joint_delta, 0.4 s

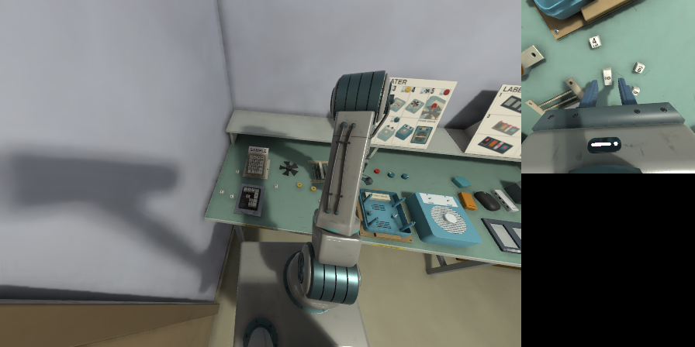R joints 7 43 -26 120 42 27 50, 438 -203 48, 0 0 -100, -91 42 0, 37. Torso joints 564. Base. Camera -3 151 767, 60 1 -80, 1 -100 0

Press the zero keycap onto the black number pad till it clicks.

R526538535491526463478493 B500500500
